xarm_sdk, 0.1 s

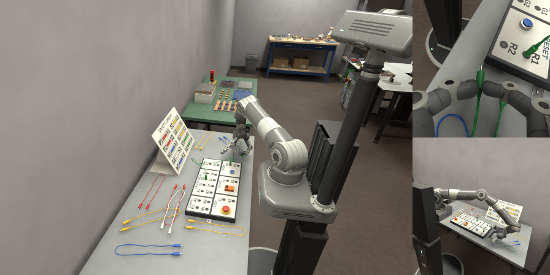R 226 -485 911, -10 71 -69, 95 28 14, 4, tips 0 -16 158, 30 125 156, 0 11 161, -30 124 157. Base. Camera 303 886 1844, 10 -85 -51, -99 -13 2
arm.set_servo_cartesian([226.0, -485.3, 911.5, 168.2, -44.9, 114.7])
arm.set_gripper_position(24)
arm.move_thumb(0.0, -16.4, 158.0)
arm.move_index(30.3, 125.4, 155.9)
arm.move_middle(0.0, 11.2, 161.2)
arm.move_ring(-30.3, 124.5, 156.6)
base.move(0.0, 0.0, 0.0)

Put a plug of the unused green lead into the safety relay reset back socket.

arm.set_servo_cartesian([226.0, -485.3, 911.5, 168.3, -44.9, 114.7])
arm.set_gripper_position(0)
arm.move_thumb(0.0, -6.1, 151.8)
arm.move_index(30.3, 126.2, 155.1)
arm.move_middle(0.0, -7.6, 148.2)
arm.move_ring(-30.3, 125.6, 155.6)
